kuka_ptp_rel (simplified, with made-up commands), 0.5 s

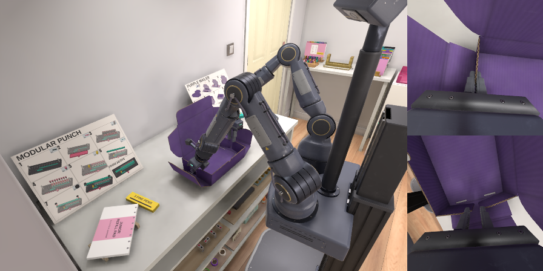R joints -6 36 5 102 -26 48 -42, 467 -140 903, 1 7 -100, 94 -33 -1, 23. L joints -29 45 -28 111 -49 1 49, 532 132 858, 48 -7 -87, -13 -99 0, 2. Torso joints 510. Base. Camera -8 797 1594, 49 -69 -54, -84 -54 -6

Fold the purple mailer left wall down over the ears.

R: PTP_REL {A1 0.33, A2 1.35, A3 -0.13, A4 -1.17, A5 -0.15, A6 -0.28, A7 -0.32}
L: PTP_REL {A1 -5.98, A2 2.69, A3 -7.87, A4 2.02, A5 2.09, A6 -7.05, A7 1.42}
L: GRIP(5.1)
